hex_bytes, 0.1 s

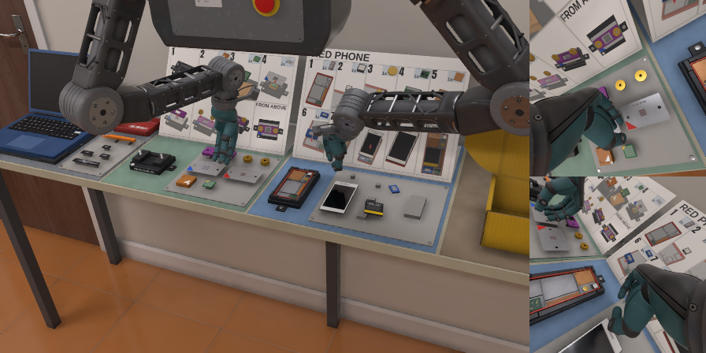R 119 692 1121, 0 100 0, -18 0 98, 8, tips 17 29 105, 18 62 106, 6 43 73, -10 40 66. L -157 688 1184, -25 77 -59, -6 -62 -78, 15, tips 15 -32 124, 21 -62 126, 4 -62 125, -12 -63 122. Camera 743, -4 54 84, 100 7 0

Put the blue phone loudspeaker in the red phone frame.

73E7BE80C8178119D5DEE800800800800800800800800800800800800800800800800800800D7E800800800800800800800800800800800800
